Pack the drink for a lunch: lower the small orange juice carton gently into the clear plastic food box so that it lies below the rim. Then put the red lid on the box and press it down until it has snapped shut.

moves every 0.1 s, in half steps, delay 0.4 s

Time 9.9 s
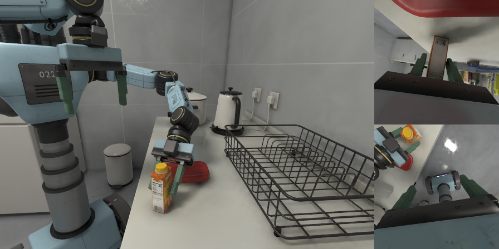C518 R450526351500600500436500423110e381482324 L486576341476563426595500470048e478519450

L500500500500500500495
hold
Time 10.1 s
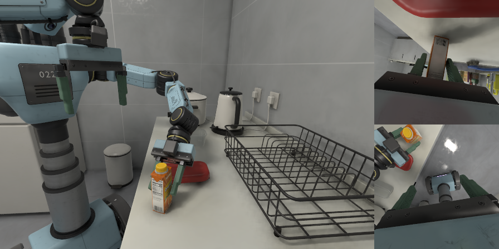C518 R450526351500600500436500423110e381482324 L486577341477563426595500470048e478519450

L500500500500500500495
hold
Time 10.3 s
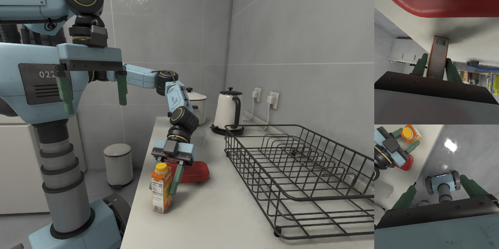C518 R450526351500600500436500423110e381482324 L486577341477563426595500470043e478519450

hold
hold
